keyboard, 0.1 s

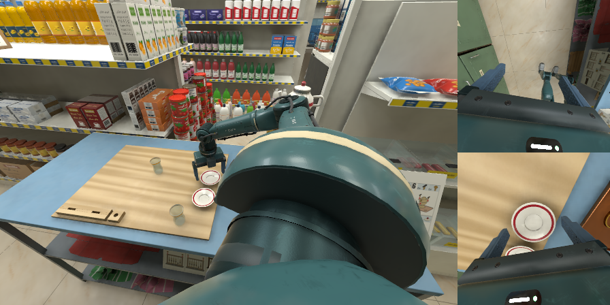R -81 538 538, 0 100 0, 93 0 36, 107. L -545 256 -223, 0 100 0, 45 0 89, 110. Base. Head -63 38. Camera 1389, 0 62 79, 100 0 0

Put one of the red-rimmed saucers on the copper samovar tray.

R> f4
